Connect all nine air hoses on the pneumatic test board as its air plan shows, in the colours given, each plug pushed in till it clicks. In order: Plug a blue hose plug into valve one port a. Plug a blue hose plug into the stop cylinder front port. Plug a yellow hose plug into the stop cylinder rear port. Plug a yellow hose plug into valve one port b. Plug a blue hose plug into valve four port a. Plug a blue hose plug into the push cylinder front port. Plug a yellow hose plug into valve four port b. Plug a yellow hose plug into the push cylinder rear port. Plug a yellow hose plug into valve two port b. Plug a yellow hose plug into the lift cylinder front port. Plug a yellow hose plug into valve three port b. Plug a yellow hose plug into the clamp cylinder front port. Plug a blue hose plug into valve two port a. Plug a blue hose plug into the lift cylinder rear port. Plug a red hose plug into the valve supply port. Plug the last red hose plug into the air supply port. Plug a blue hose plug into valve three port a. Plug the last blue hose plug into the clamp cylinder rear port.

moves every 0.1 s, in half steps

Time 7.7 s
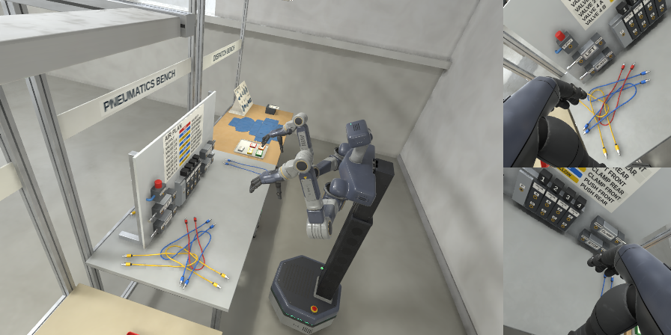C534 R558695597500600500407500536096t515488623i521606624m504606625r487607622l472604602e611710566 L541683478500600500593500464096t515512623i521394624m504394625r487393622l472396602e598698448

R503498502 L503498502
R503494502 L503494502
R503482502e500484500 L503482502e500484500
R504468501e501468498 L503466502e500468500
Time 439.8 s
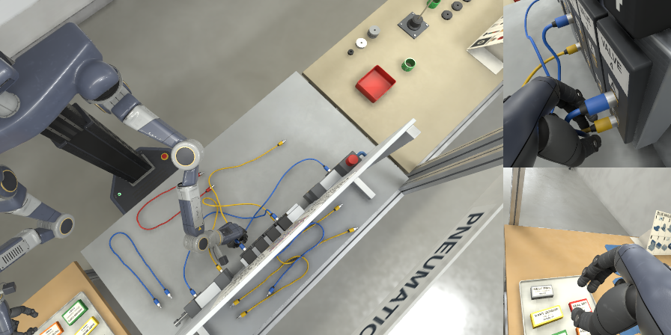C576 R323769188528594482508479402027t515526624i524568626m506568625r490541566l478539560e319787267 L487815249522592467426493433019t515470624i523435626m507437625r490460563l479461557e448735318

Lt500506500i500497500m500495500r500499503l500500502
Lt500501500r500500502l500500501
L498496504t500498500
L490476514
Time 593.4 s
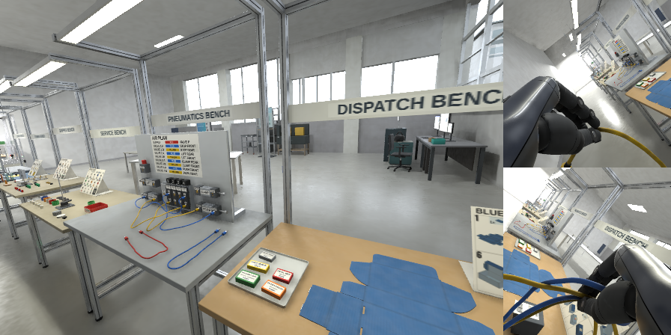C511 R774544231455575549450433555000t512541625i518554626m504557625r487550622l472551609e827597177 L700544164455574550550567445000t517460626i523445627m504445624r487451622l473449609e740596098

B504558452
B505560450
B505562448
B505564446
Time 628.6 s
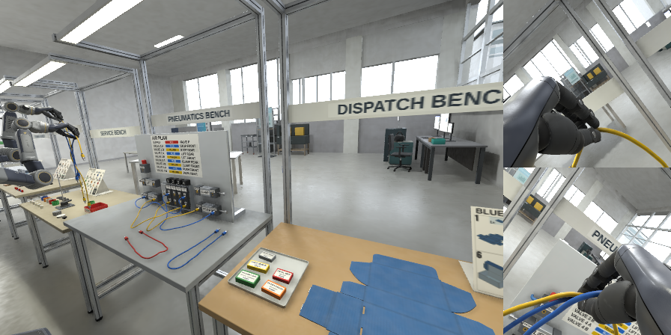C511 R223499584536574556540433563000t511542624i518554626m504557624r487550622l472551609e214551521 L157466640536574556460567437000t517460626i522445627m504446623r487451622l473449609e115520583

B501503500
B501502500
B500502500
hold
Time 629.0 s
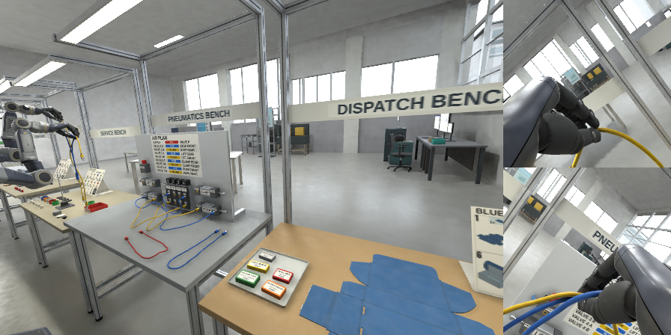C511 R222499586536574556540433563000t511542624i518554626m504557624r487550622l472551609e213551522 L156466641536574556460567437000t517460626i522445627m504446623r487451622l473449609e115520584

hold
hold
hold
hold
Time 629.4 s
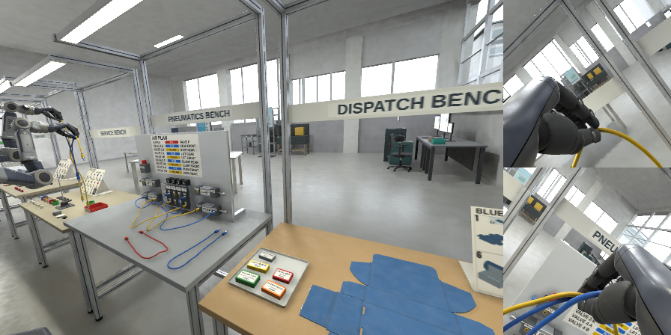C511 R222499585536574557540433563000t511542624i518554626m504557624r487550622l472551609e213551522 L156466641536574557460567437000t517460626i522445627m504446623r487451622l473449609e114520584

R501498496
hold
hold
hold
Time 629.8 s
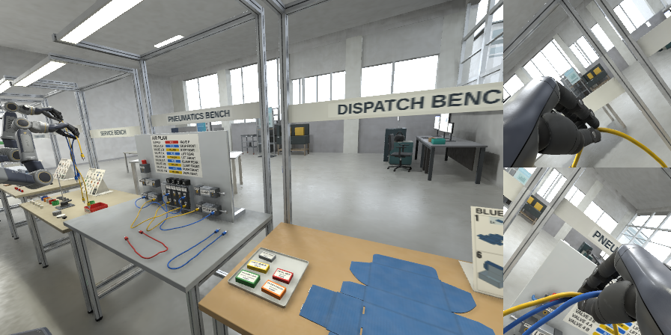C511 R222499585536574556540433563000t511542624i518554626m504557624r487550622l472551609e213551522 L156466641536574556460567437000t517460626i522445627m504446623r487451622l473449609e114520584

hold
hold
hold
hold
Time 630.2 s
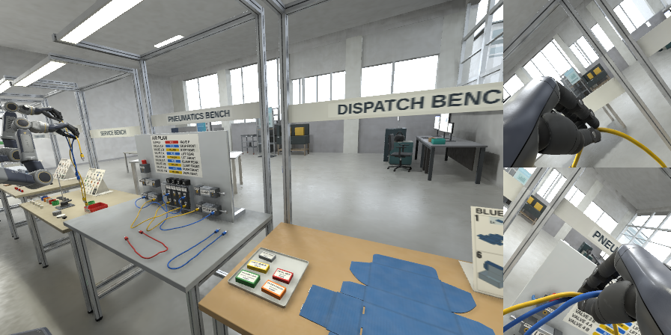C511 R222499585536574557540433563000t511542624i518554626m504557624r487550622l472551609e213551522 L156466641536574556460567437000t517460626i522445627m504446623r487451622l473449609e115520584

R478514511
R457530528
R449538534
R452538531
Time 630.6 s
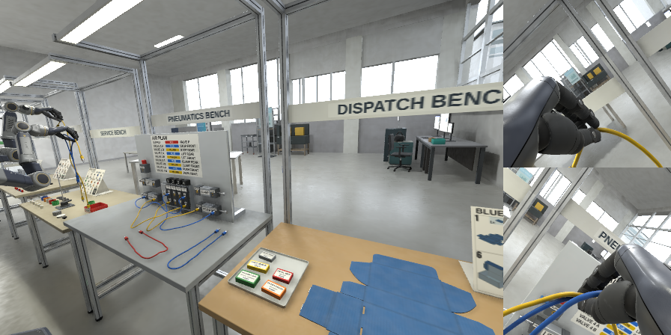C511 R215504591536574556540433563000t511542624i518554626m504557624r487550622l472551609e209554521 L156466641536574556460567437000t517460626i522445627m504446623r487451622l473449609e114520584

R465548524
R477558515
R496564501
R511564489
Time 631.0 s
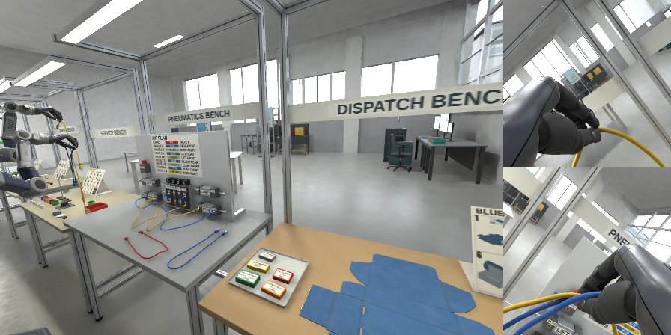C511 R209515595536574556540433563000t511542624i518554626m504557624r487550622l472551609e207562517 L156466641536574556460567437000t517460626i522445627m504446623r487451622l473449609e115520584

R529560479499500502500
R538552473498500501500
R546546469496500501500
R548544467495500503500
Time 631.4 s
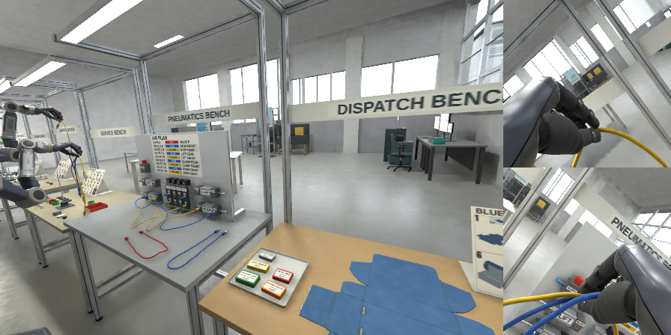C511 R217529590535576555540434564000t511542624i518554626m504557624r487550622l472551609e211573508 L156466641536574556460567437000t517460626i522445627m504446623r487451622l473449609e115520584

R548542467497500503500
R549542466497500503500
R551542466495500503500
R548542467
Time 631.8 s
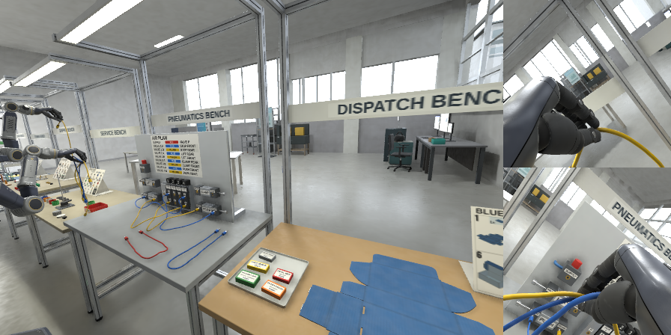C511 R226538584534577554541437565000t511541624i518554626m504557624r487550622l472551609e215581499 L156466641536574556460567437000t517460626i522445627m504446623r487451622l473449609e114520584

R548542467496500501500
R548544467495500503500
R546546469497500503500
R546548469497502503500
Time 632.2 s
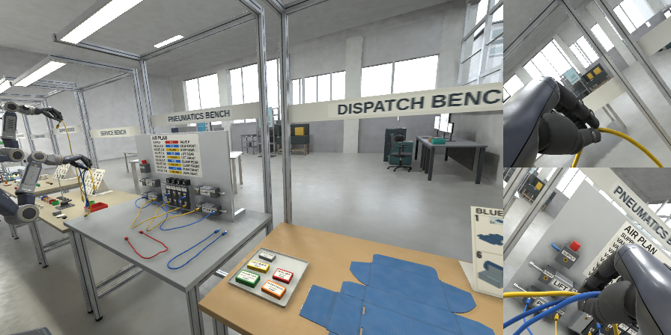C511 R238549577532580551542440568000t511541624i518554626m504557624r487550622l472551609e216588488 L156466641536574556460567437000t517460626i522445627m504446623r487451622l473449609e114520584

R546548469495502503500
R543548470495500503500
R543548470497500503500
R546548469497500503500
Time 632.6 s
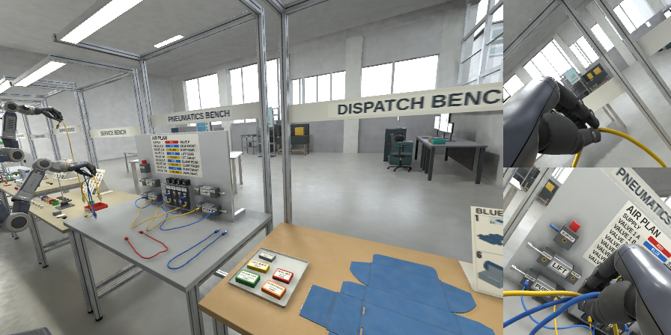C511 R248560571531582548544443569000t511541624i518554626m504557624r487550622l472551609e215593478 L156466641536574556460567437000t517460626i522445627m504446623r487451622l473449609e114520584

R546548469495500503500
R543548470495500503500
R543548470495500503500
R543548470
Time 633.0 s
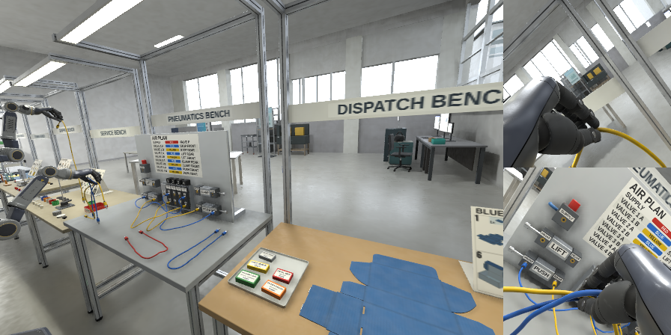C511 R256570566529584546545446571000t511541624i518554626m504557624r487550622l472551609e213596469 L156466641536574556460567437000t517460626i522445627m504446623r487451622l473449609e114520584

R545548471496500501500
R543548470495500503500
R543550470495500503500
R543550470495500503500
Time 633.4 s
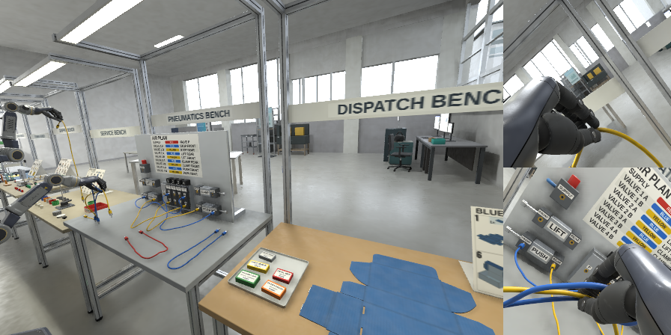C511 R267582559527586543546449573000t511541624i518554626m504557624r487550622l472551609e211597463 L156466641536574556460567437000t517460626i522445627m504446623r487451622l473449609e114520584

R545548471495500503500
R545548471495500503500
R543550472495500503500
R543550472495502503500
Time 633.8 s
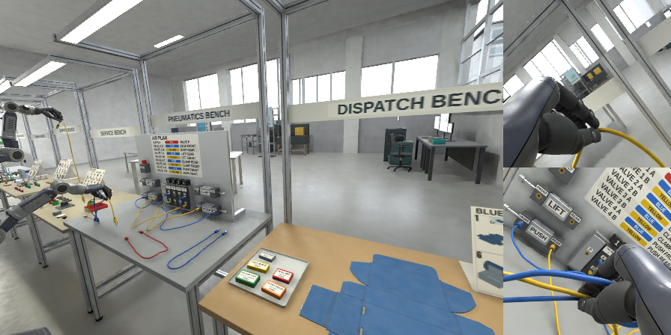C511 R277593553525588539547453575000t511541624i518554626m504557624r487550622l472551609e209598460 L156466641536574556460567437000t517460626i522445627m504446623r487451622l473449609e115520584

R543548470495502503500
R543548470495500503500
R543550472495500503500
R541550472495500503500
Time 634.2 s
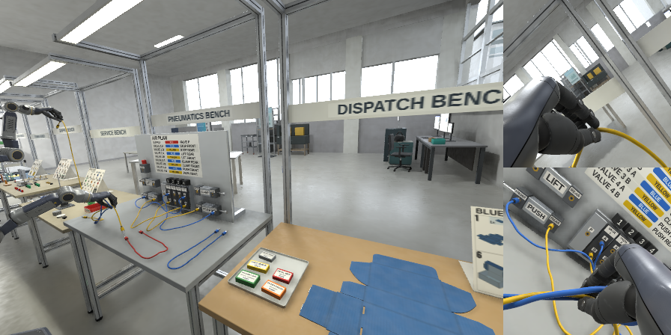C511 R286605547523590536548457576000t511541624i518554626m504557624r487550622l472551609e210598460 L156466641536574556460567437000t517460626i522445627m504446623r487451622l473449609e115520584

R538552475495500503500
R535556476495500503500
R531560477495500505500
R530560479495500505500
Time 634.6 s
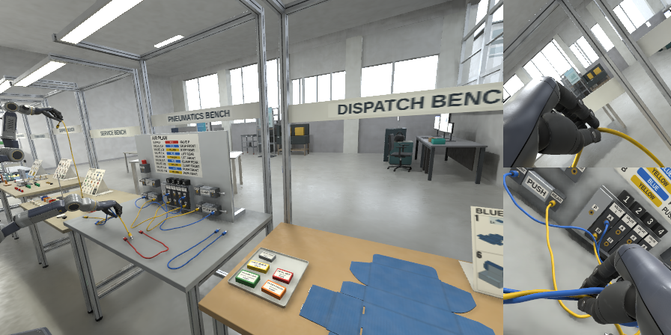C511 R294618542520592532549462578000t511541624i518554626m504557624r487550622l472551609e212598460 L156466641536574557460567437000t517460626i522445627m504446623r487451622l473449609e114520584

R528562483493500502500
R525562484493502502500
R518556486495502505500
R511546491495500503500
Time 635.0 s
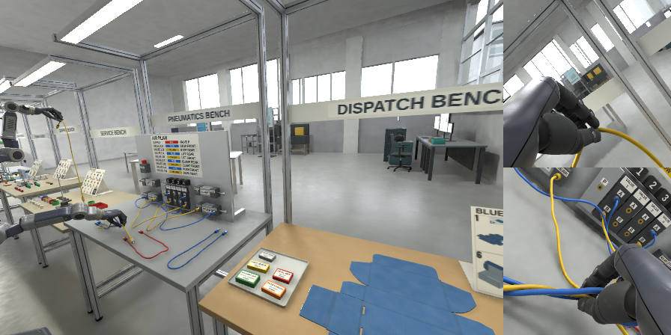C511 R299631539517594528551467580000t511541624i518554626m504557624r487550622l472551609e214597461 L156466641536574557460567437000t517460626i522445627m504446623r487451622l473449609e115520584

R503528495496500501500
R501508498
hold
R499498498
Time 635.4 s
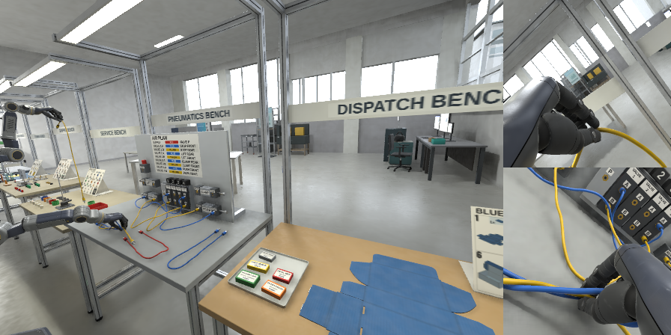C511 R300635538517595526551469580000t511541624i518554626m504557624r487550622l472551609e215597461 L156466641536574557460567437000t517460626i522445627m504446623r487451622l473449609e115520584

hold
hold
R498500499
R498500501
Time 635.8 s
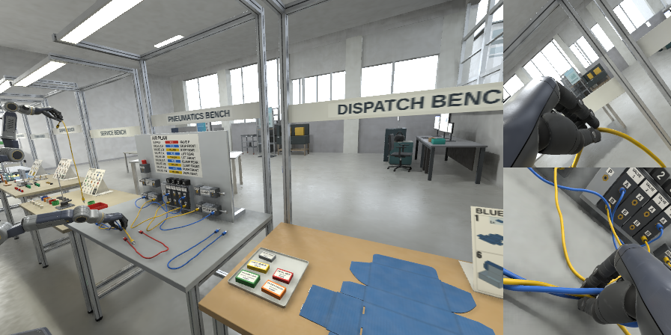C511 R300635538517595526551469580000t511541624i518554626m504557624r487550622l472551609e215597461 L156466641536574557460567437000t517460626i522445627m504446623r487451622l473449609e115520584

hold
R498498499
hold
hold
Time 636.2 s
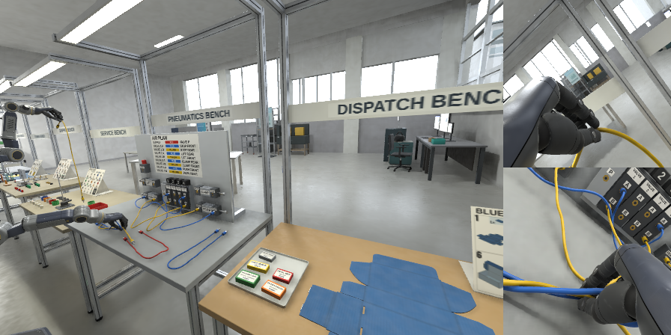C511 R300635539517595526551469580000t511541624i518554626m504557624r487550622l472551609e215597461 L156466641536574557460567437000t517460626i522445627m504446623r487451622l473449609e115520584

hold
hold
hold
hold
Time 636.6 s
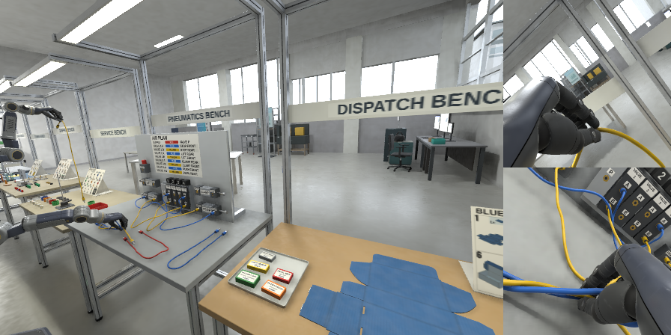C511 R300635539517595526551469580000t511541624i518554626m504557624r487550622l472551609e215597461 L156466641536574557460567437000t517460626i522445627m504446623r487451622l473449609e115520584

hold
Rt506526488m501495498r500499500l500501500 L531502508
Rt505510495i502496498m500505500r499510502l497509502 L563504519
R501500498t504482501i502514501m500517502r499524502l497525503 L579506523
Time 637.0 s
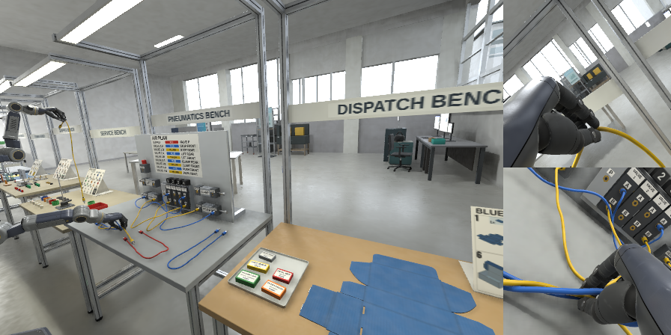C511 R299635539517595526551469580000t512541624i518554626m504558624r487552623l472553610e215597461 L163467643536574556460567437000t517460626i522445627m504446623r487451622l473449609e118520584

R501496498t504467501i503533500m500530501r500535500l501532501 L576506525
R501478498495500503500t503462500r501526498l501526498 L574506524
R500454500490500508500t500474499m500517499l501515497 L571504521
R500428500484500512500t500490499i500509499r501507498l502508497 L571506521
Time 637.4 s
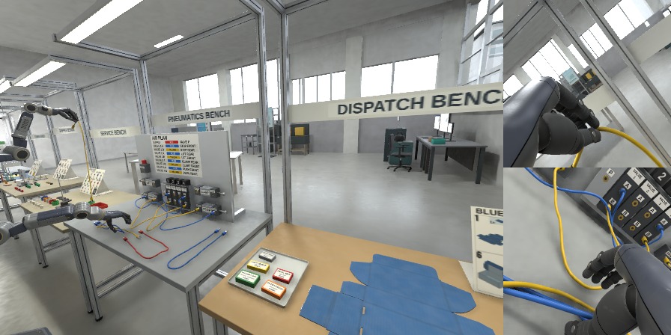C511 R300632539515596524551472581060t516509625i521584626m504585626r487584623l471584611e217596463 L178468649536575556460567437000t517460626i522445627m504446623r487451622l473449609e127518582

R501412498480500513500l501507498 L572506524
R501406488480504511500t500501500 L574508524
R499406475485510510500 L571512521
R495412457490516508500r500501500e529488508 L565524511
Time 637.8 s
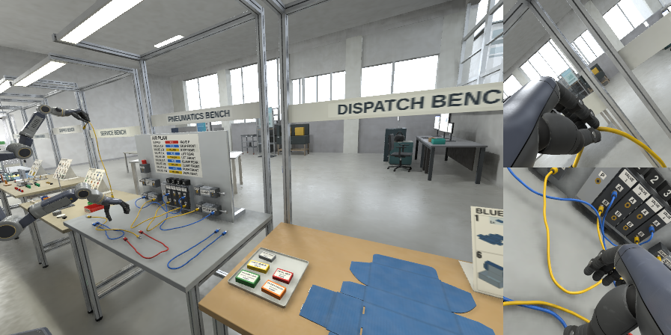C511 R300611536506599509556489582070t515504625i521590626m504590625r488589621l472591609e225593468 L196471655536575556460566437000t517460626i522445627m504446623r487451622l473449609e135514580

R495418443495522503500 L558538501
R494426432500526500500 L547554488
R493430428505526497500 L539560477
R493432426505526495500 L541558472
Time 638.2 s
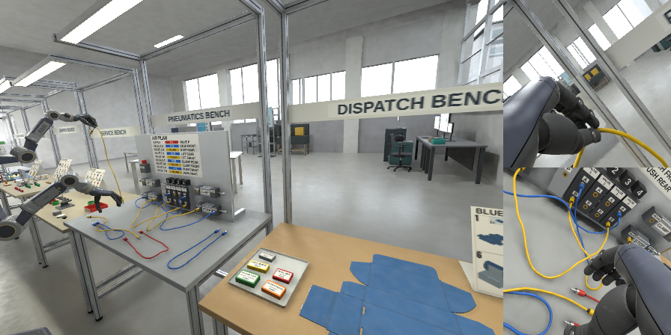C511 R299594522508599508570489570070t515504625i521590626m504590625r488590621l472591608e226593467 L208482653536574557460567437000t517460626i522445627m504446623r487451622l473449609e140523578

R493432428503528495500 L547552465
R495432426503528497500 L552544462
R495432426503528497500 L557538459e522524487
R495432426503528495500 L557536457e520518489
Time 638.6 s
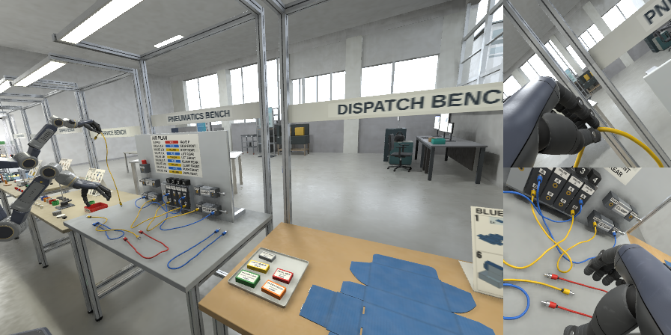C511 R298579507513599509583484553070t515504625i521590626m504590625r488590621l472591608e227593466 L220492646536574557460567438000t517460626i522445627m504446623r487451622l473449609e145531576

R493432426503528495500 L557538459e528522483
R493432428502526494500 L554536461e530520481
R493436434502524494500 L555536459
R495460457501516496500 L555536459
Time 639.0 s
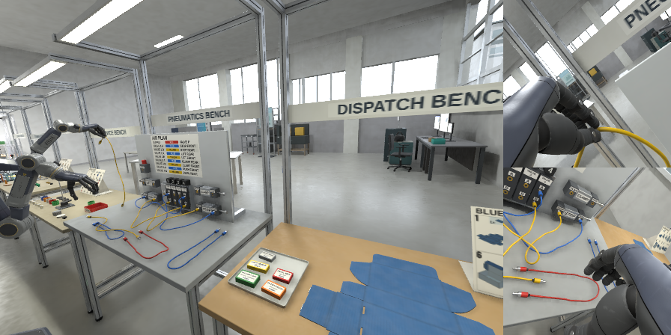C511 R297565491519598508591479535070t515504625i521590626m504590625r488590621l472591608e234590467 L232501637536574557460567437000t517460626i522445627m504446623r487451622l473449609e150535572

L557536459
L554538461
L552542462
L545550464498500501500
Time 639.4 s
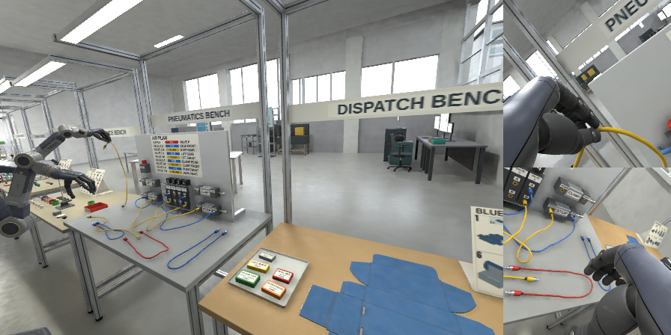C511 R297564489520598507592479533070t515504625i521590626m504590625r488590621l472591608e235589467 L245510629536574557460567437000t517460626i522445627m504446623r487451622l473449609e157539567

L537556464
L529562469498500501500
L526564472496500501500
L524566473495500503500
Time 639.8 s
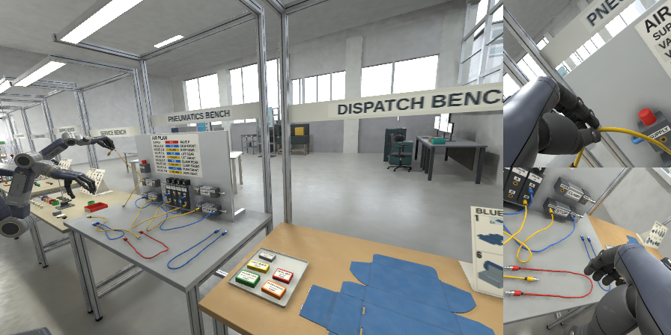C511 R297564489520598507592479533070t515504625i521590626m504590625r488590621l472591608e235589467 L252522623535576555459565436000t517460626i522445627m504446623r487451622l473449609e160545563

L522568471e504524486
L520570470495500503500
L514568471495500503500
L503570472495500503500
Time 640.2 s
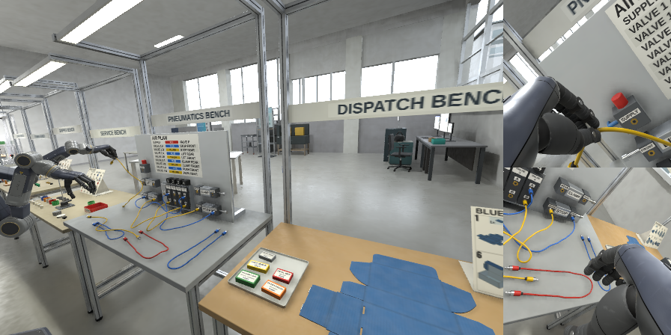C511 R297564489520598507592479533070t515504625i521590626m504590625r488590621l472591608e234589467 L258539616533579552458562434000t517460626i522445627m504446623r487451622l473449609e160551559

L491570471493500504500
L483570471493500504500
L479568471493500504500
L474568472493500504500
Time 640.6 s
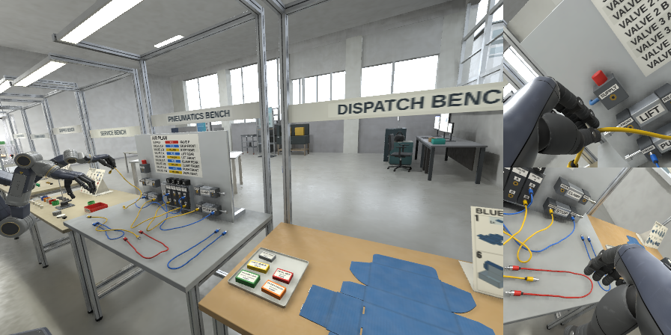C511 R297564489520598507592479533070t515504625i521590626m504590625r488590621l472591608e235589467 L256555609530582548456557431000t517460626i522445627m504446623r487451622l473449609e157561556

L474568472493500504500
L476570475492500506500
L475570479492500506500e475532491
L473572486493500504500e473532493
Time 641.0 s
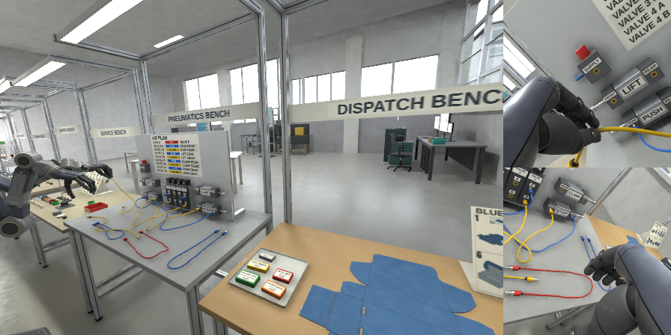C511 R297564489520598507592479533070t515504625i521590626m504590625r488590621l472591608e235589467 L251571604527586544454551428000t517460626i522445627m504446623r487451622l473449609e151570553

L472572495491500504500e473530491
L470572502491500504500e475526491
L472572505493500504500
L471572507493500504500
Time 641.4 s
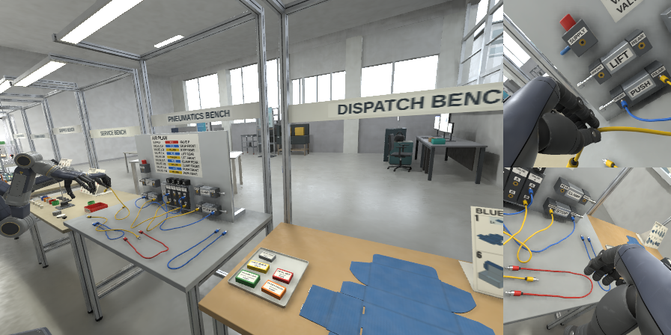C511 R297564489520598507592479533070t515504625i521590626m504590625r488590621l472591608e235589467 L246585603525589539452546425000t517460626i522445627m504446623r487451622l473449609e145576551

L471572509493500504500
L471572509493500504500
L471572509495500505500
L471572509495500505500
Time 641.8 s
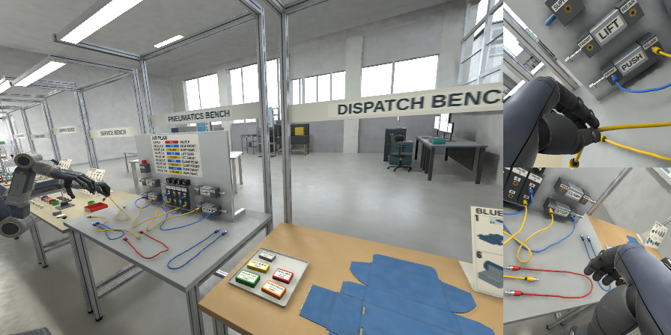C511 R297564489520598507592479533070t515504625i521590626m504590625r488590621l472591608e235589467 L240602605522592534451540423000t517460626i522445627m504446623r487451622l473449609e139581548

L472574511495500503500
L474572514495500503500
L474572514
L475574514496500501500
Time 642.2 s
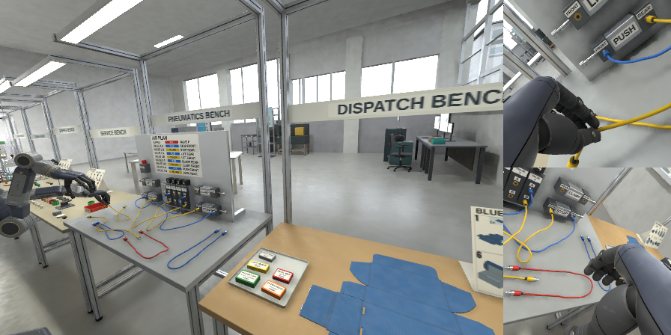C511 R297564489520598507592479533070t515504625i521590626m504590625r488590621l472591608e235589467 L235618608519593530450536421000t517460626i522445627m504446623r487451622l473449609e136584546

L476572512495498503500e493502502
L481562509495498503500
L488550507495500503500
L493528502
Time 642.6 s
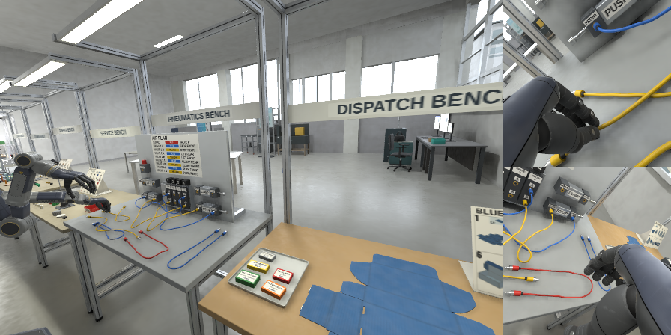C511 R297564489520598507592479533070t515504625i521590626m504590625r488590621l472591608e235589467 L230635610517595527449531420000t517456625i522444627m504445624r487451622l473449609e135585546

Lt501473488
hold
hold
L498500499
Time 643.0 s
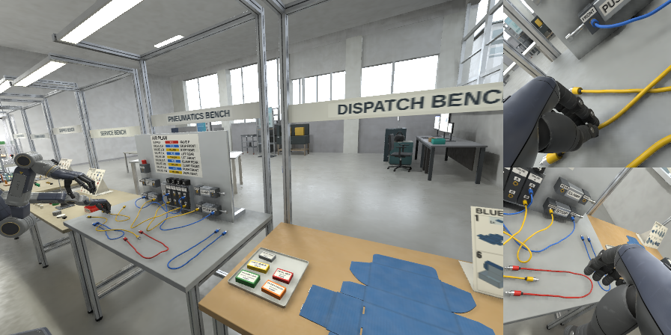C511 R297564489520598507592479533070t515504625i521590626m504590625r488590621l472591608e235589467 L230636610517595526449531420000t517454624i522444627m504444625r487451622l473449609e135585546

hold
R496496501
hold
hold
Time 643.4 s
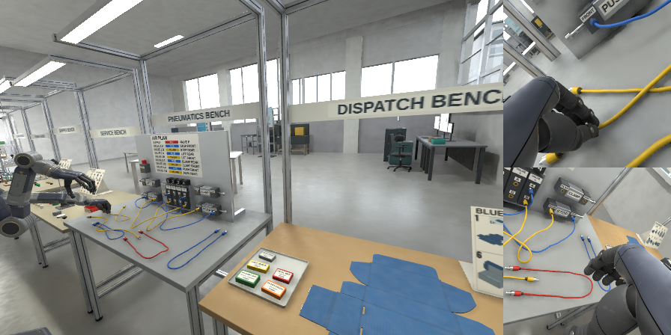C511 R297563490520598507592479533070t515504625i521590626m504590625r488590621l472591608e235589467 L230636610516595526449531420000t517454624i522444627m504444625r487451622l473449609e135585546

hold
Lt501481491i498515494m501503499r500497501l499497501
Lt499503499i499496500m500490501r500488501l496487502
Lt498524501i499481499m500481501r498470501l498473501
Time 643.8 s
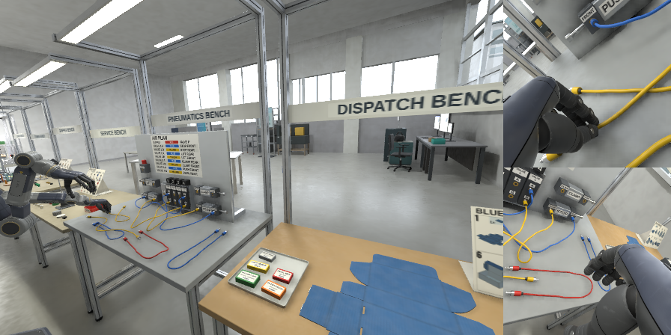C511 R297563490520598507592479533070t515504625i521590626m504590625r488590621l472591608e235589467 L230636610516595526449531420000t517454624i522442627m504442625r487447622l471445610e135585546

Lt498537501i499471499m500478501r499468500l499471500
Lt499534500i499476498r501478499l502478498
Lt500519499m500489500r502490498l502488498
Lt500512499i500498499l502495499
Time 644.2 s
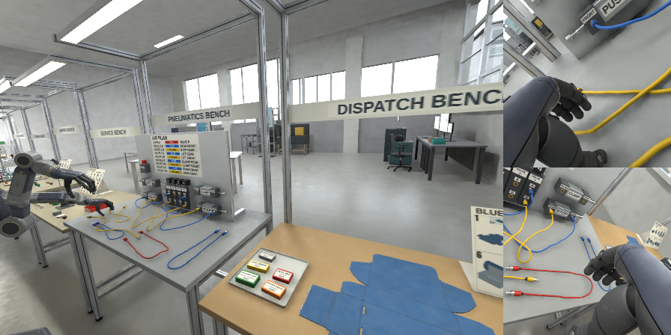C511 R297563489520598507592479533070t515504625i521590626m504590625r488590621l472591608e235589467 L230635610517595526449531420054t515486624i520415625m504418626r487416622l472414610e135584546

Lt500510499l501498499
Lt500509499
Lt500509499
Lt500508500
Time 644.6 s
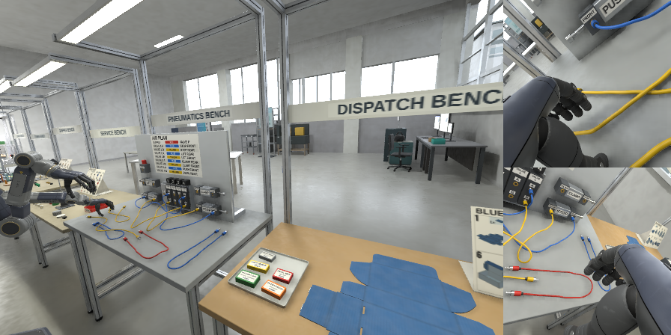C511 R297563490520598507592479533070t515504625i521590626m504590625r488590621l472591608e235589467 L231635611517595526449531420059t515490623i521416625m504416626r488415621l472413609e136584546

hold
L496492499498500501500t500506501
L496470499492500506500
L497438503485500510500t500500501
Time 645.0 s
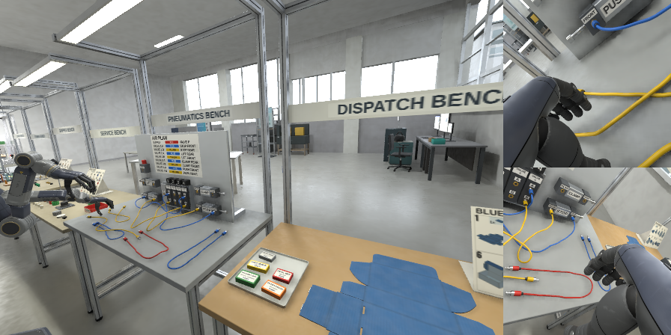C511 R297563490520598507592479533070t515504625i521590626m504590625r488590621l472591608e235589467 L230631611514597522449526418066t515497624i521416625m504416626r488415621l472413609e136584547

L497412503478500513500t500495500
L483402502478498513500
L461406500480494511500t500496500
L436420499488490507500
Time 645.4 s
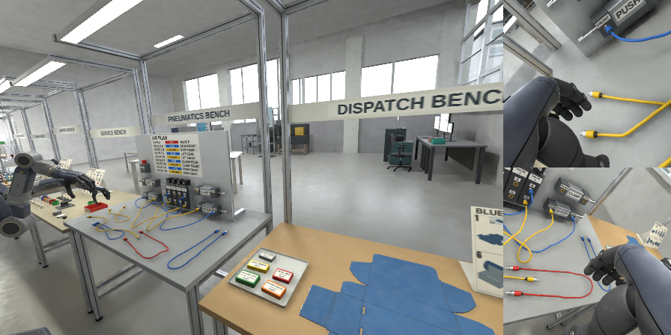C511 R297563490520598507592479533070t515504625i521590626m504590625r488590621l472591608e235589467 L225611611505600508450509414060t515492624i521416625m504416626r488415621l472413609e138579553

L417438500495488503500
L403452499499486502500e449520497
L399460499500484500500
L399464499502484501500
